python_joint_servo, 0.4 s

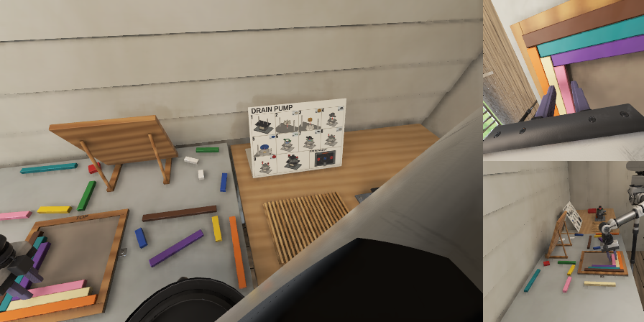R joints -78 99 111 88 83 82 107, 639 361 51, -22 9 -97, 89 -40 -24, 30. Torso joints 667. Base. Camera 236 -44 658, 57 -38 -73, -56 -83 0
arm.servo_j([-1.359, 1.726, 1.946, 1.530, 1.456, 1.438, 1.867])
arm.gripper.move(0.030)
torso.move(0.667)
base.move(0.000, 0.000, 0.000)

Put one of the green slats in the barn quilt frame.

arm.servo_j([-1.357, 1.787, 1.860, 1.709, 1.401, 1.438, 1.732])
arm.gripper.move(0.073)
